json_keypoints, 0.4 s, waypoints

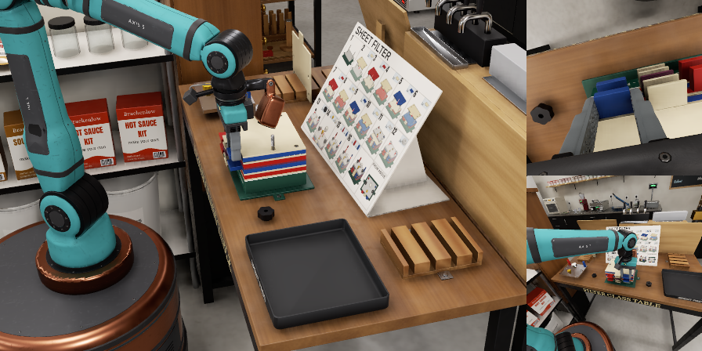R 388 -361 99, 0 0 -100, 18 98 0, 35. Camera -73 -1692 897, 31 79 -52, 92 -39 -4
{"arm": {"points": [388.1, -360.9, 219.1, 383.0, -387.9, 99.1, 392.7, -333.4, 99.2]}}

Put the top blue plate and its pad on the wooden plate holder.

{"arm": {"points": [387.1, -360.7, 254.4, 386.0, -371.0, 134.4, 389.8, -350.9, 134.4]}}
